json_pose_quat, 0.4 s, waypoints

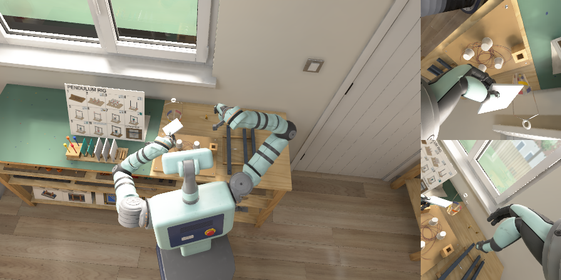R 382 -203 430, 16 0 -99, 99 0 16, 50, tips 13 8 105, 20 70 105, 5 71 106. L 486 3 212, 95 -19 -24, 30 41 86, 1, tips 12 -32 104, 20 -46 105, 5 -46 105. Base. Camera -348 122 1486, 50 -20 -84, -27 -96 7
{"right": {"position": [0.382, -0.203, 0.430], "rotation": [0.058, 0.703, 0.706, 0.058], "gripper": 0.050, "thumb": [0.013, 0.008, 0.105], "index": [0.020, 0.070, 0.105], "middle": [0.005, 0.071, 0.106]}, "left": {"position": [0.486, 0.003, 0.212], "rotation": [0.556, 0.474, 0.629, 0.265], "gripper": 0.001, "thumb": [0.012, -0.032, 0.104], "index": [0.020, -0.046, 0.105], "middle": [0.005, -0.046, 0.105]}, "base": [0.000, 0.000, 0.000]}

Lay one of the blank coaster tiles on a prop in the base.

{"right": {"thumb": [0.013, 0.007, 0.105]}, "left": {"position": [0.472, -0.054, 0.179], "rotation": [0.604, 0.557, 0.482, 0.304], "gripper": 0.000, "thumb": [0.014, -0.043, 0.101], "index": [0.019, -0.041, 0.103], "middle": [0.004, -0.040, 0.102]}}
